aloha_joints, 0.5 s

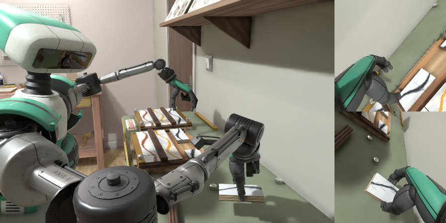R joints 97 57 -83 98 100 -59 -32, 559 -167 89, 12 -6 -99, 38 92 -1, 51, tips 15 14 124, 24 80 125, 6 80 125, -10 41 57, -22 41 52. L joints 108 76 -84 91 94 -68 -4, 564 400 171, -1 1 -100, -95 32 1, 64, tips 15 -8 124, 24 -87 125, 6 -87 125, -10 -40 66, -21 -39 60. Torso joints 203. Base. Camera 245 -740 463, 20 95 -25, 98 -21 -2
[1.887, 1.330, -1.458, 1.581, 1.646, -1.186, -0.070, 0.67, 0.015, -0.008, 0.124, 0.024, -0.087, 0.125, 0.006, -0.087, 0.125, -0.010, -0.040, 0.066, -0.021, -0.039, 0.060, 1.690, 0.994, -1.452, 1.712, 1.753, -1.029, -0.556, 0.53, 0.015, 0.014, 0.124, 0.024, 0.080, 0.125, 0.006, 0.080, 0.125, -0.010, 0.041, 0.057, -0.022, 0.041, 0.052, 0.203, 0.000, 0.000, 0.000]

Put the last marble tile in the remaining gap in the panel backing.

[1.887, 1.330, -1.458, 1.580, 1.646, -1.185, -0.071, 0.67, 0.015, -0.008, 0.124, 0.024, -0.086, 0.125, 0.006, -0.087, 0.125, -0.010, -0.040, 0.066, -0.021, -0.039, 0.060, 1.831, 0.801, -1.591, 1.924, 1.125, -1.163, 0.699, 0.37, 0.016, 0.023, 0.123, 0.023, 0.075, 0.125, 0.006, 0.076, 0.124, -0.010, 0.042, 0.056, -0.022, 0.042, 0.051, 0.204, 0.000, 0.000, 0.000]
